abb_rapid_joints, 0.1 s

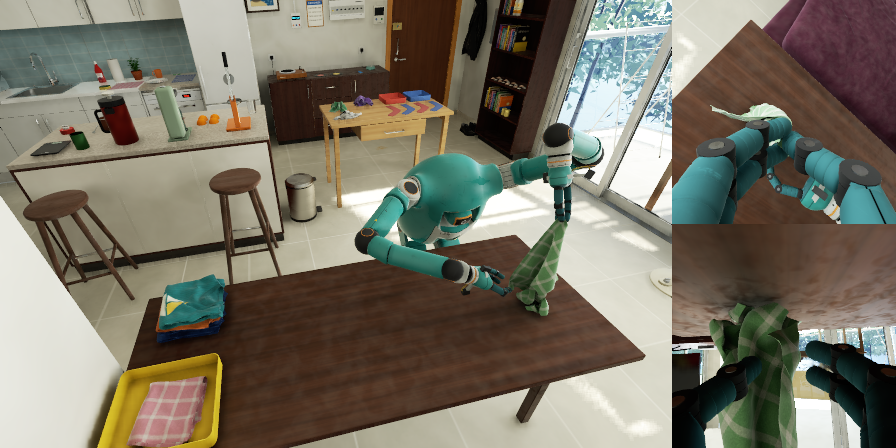R joints 95 71 -59 101 134 -46 -148, 537 -40 90, 0 88 -48, -100 0 0, 34, tips 0 -26 145, 12 25 147, -12 25 146. L joints 155 53 -73 82 -83 103 12, 558 67 364, 47 0 -88, 55 -79 29, 0, tips 0 6 146, 12 -2 147, -12 -3 147. Torso joints 314. Base. Camera 1253 -731 959, -81 14 -58, 20 98 -5
T_ROB_R: MoveAbsJ [94.7,71.1,-59.2,101.3,134.4,-46.4,-148.4], vmax, fine, tool0;
T_ROB_R: g_MoveTo 34.4;
T_ROB_R: Set_thumb [0.0,-26.4,145.4];
T_ROB_R: Set_index [11.5,25.0,146.6];
T_ROB_R: Set_middle [-11.5,25.1,146.4];
T_ROB_L: MoveAbsJ [154.9,52.8,-73.1,82.3,-83.5,103.4,12.1], vmax, fine, tool0;
T_ROB_L: g_MoveTo 0.0;
T_ROB_L: Set_thumb [0.0,5.7,145.5];
T_ROB_L: Set_index [11.5,-2.3,147.0];
T_ROB_L: Set_middle [-11.5,-3.5,147.4];
Set_torso [313.9];
Set_base [0.0,0.0,0.0];

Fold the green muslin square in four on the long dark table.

T_ROB_R: MoveAbsJ [96.5,68.2,-60.4,101.4,131.5,-44.6,-144.8], vmax, fine, tool0;
T_ROB_R: g_MoveTo 34.3;
T_ROB_R: Set_thumb [0.0,-26.5,145.3];
T_ROB_R: Set_index [11.5,24.6,146.3];
T_ROB_R: Set_middle [-11.5,25.2,146.3];
T_ROB_L: Set_thumb [0.0,-8.7,138.3];
T_ROB_L: Set_index [11.5,9.3,141.0];
T_ROB_L: Set_middle [-11.5,9.2,141.5];
Set_base [0.0,-0.1,0.0];
